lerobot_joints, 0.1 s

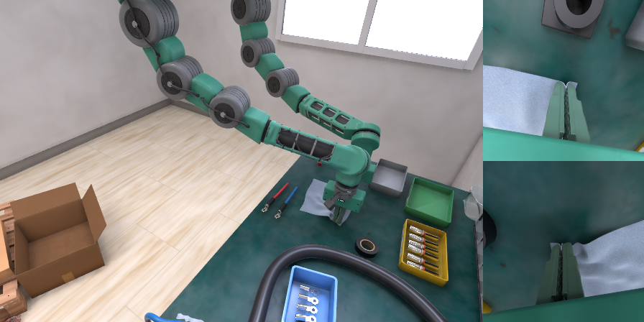R joints -18 28 26 27 152 93 77, 575 -51 767, 5 1 -100, -100 -5 -5, 3. L joints -13 19 28 37 150 98 76, 564 110 766, 4 0 -100, 100 6 4, 3. Torso joints 337. Base. Camera 677 -754 1439, -47 67 -57, 81 59 3
{"right_j1.pos": -18.0, "right_j2.pos": 27.7, "right_j3.pos": 25.8, "right_j4.pos": 26.6, "right_j5.pos": 151.9, "right_j6.pos": 92.6, "right_j7.pos": 77.4, "right_grip.pos": 3, "left_j1.pos": -12.8, "left_j2.pos": 19.0, "left_j3.pos": 28.1, "left_j4.pos": 36.9, "left_j5.pos": 149.5, "left_j6.pos": 98.0, "left_j7.pos": 76.4, "left_grip.pos": 3, "t1.pos": 337.2, "forward.pos": 0.0, "left.pos": 0.0, "turn_left.pos": 0.0}

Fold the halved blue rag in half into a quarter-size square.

{"right_j1.pos": -17.8, "right_j2.pos": 32.3, "right_j3.pos": 24.1, "right_j4.pos": 21.2, "right_j5.pos": 152.6, "right_j6.pos": 91.3, "right_j7.pos": 77.6, "right_grip.pos": 21, "left_j1.pos": -12.4, "left_j2.pos": 22.7, "left_j3.pos": 26.0, "left_j4.pos": 33.8, "left_j5.pos": 149.9, "left_j6.pos": 98.1, "left_j7.pos": 75.9, "left_grip.pos": 21, "t1.pos": 336.9, "forward.pos": 0.0, "left.pos": 0.1, "turn_left.pos": 0.0}
